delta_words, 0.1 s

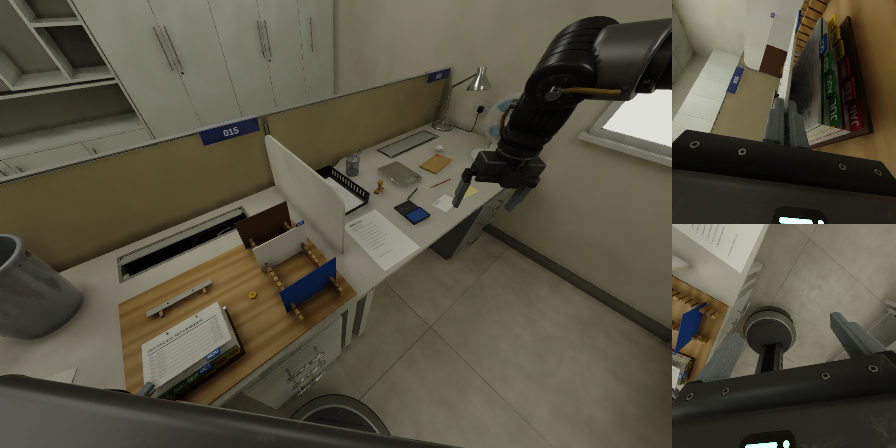R 347 348 399, 0 100 0, 99 0 -12, 110. L -458 676 86, 35 5 93, 8 99 -9, 3. Base. Camera 776, 0 72 69, 100 0 0

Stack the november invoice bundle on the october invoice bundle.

R right 0 L down 9 tipaway 0 close 3 B500500500
